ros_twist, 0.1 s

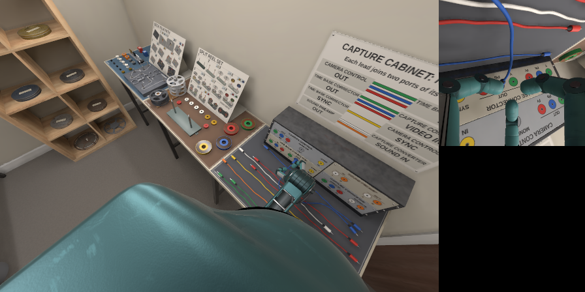R 533 21 943, 67 41 -62, 12 76 64, 26, tips 0 -22 137, 19 11 137, -18 11 136. Base. Camera 81 48 1614, 40 37 -84, 68 -73 0

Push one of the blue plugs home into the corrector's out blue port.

twist: {linear: {x: -0.025, y: 0.006, z: 0.022}, angular: {x: 1.32, y: 0.06, z: -1.08}}
gripper: {position: 0.026}
thumb: {thumb_x: 0.000, thumb_y: 0.000, thumb_z: 0.000}
index: {index_x: 0.000, index_y: 0.000, index_z: 0.000}
middle: {middle_x: 0.000, middle_y: 0.000, middle_z: 0.000}
cmd_vel: {linear: {x: 0.000, y: 0.000}, angular: {z: 0.00}}
